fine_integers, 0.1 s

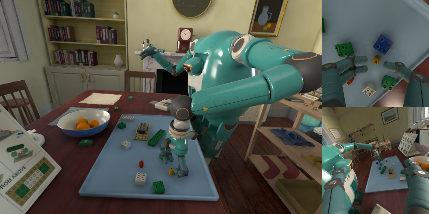R 352 -217 375, 8 99 -11, 95 -11 -28, 126, tips 0 -75 146, 12 74 147, -12 74 147. L 379 444 36, 3 -10 -99, -27 96 -11, 32, tips 0 25 130, 12 -24 130, -12 -24 130. Base. Camera 526 843 427, -22 -90 -37, -98 21 5
35188,-21690,37524,-14739,-10115,-10074,12610,0,-7489,14559,1152,7363,14674,-1151,7363,14674,37923,44425,3621,-4321,30945,-1679,3200,0,2543,12962,1151,-2378,13027,-1152,-2357,13039,0,0,0

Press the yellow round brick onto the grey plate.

35197,-21693,37531,-14738,-10111,-10073,12610,0,-7487,14559,1151,7360,14675,-1151,7360,14675,37999,44435,3644,-4338,30930,-1663,3246,0,2535,12964,1152,-2389,13019,-1151,-2366,13031,10,-3,-1
